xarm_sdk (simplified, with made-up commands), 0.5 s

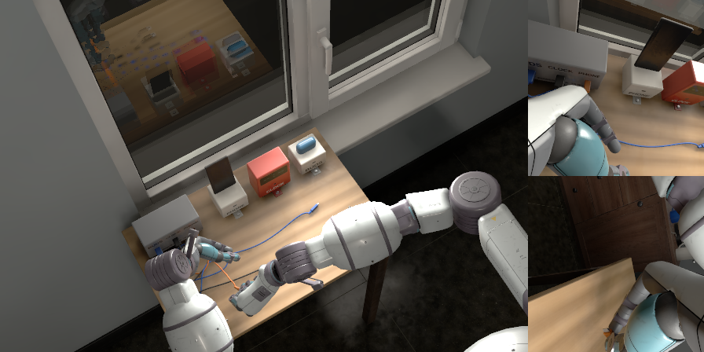R 737 235 50, 60 11 -80, -35 93 -13, 0, tips 22 47 153, 25 70 155, 9 55 84. L 825 219 105, -32 -73 -60, -82 -11 57, 9, tips 22 -37 153, 24 -79 155, 9 -54 93. Base. Camera 81 417 1946, 43 -19 -88, -51 -86 -7
right.set_servo_cartesian([736.8, 235.2, 50.0, -170.8, 36.3, -154.1])
right.set_gripper_position(0)
right.move_thumb(21.5, 46.8, 153.0)
right.move_index(24.6, 70.2, 155.3)
right.move_middle(8.8, 54.6, 83.9)
left.set_servo_cartesian([825.4, 218.8, 105.0, 136.9, -34.0, -54.8])
left.set_gripper_position(63)
left.move_thumb(21.6, -37.3, 153.0)
left.move_index(23.5, -78.5, 154.6)
left.move_middle(8.7, -54.4, 93.2)
base.move(0.0, 0.0, 0.0)

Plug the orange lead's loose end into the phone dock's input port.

right.set_servo_cartesian([753.4, 215.3, 60.9, -153.9, 38.6, -126.7])
right.move_thumb(22.4, 51.8, 151.5)
right.move_index(25.5, 64.5, 153.6)
right.move_middle(8.8, 54.7, 83.8)
left.set_servo_cartesian([825.3, 218.9, 105.1, 136.9, -34.0, -54.8])
left.move_thumb(21.0, -36.7, 152.9)
left.move_index(23.4, -79.2, 154.6)
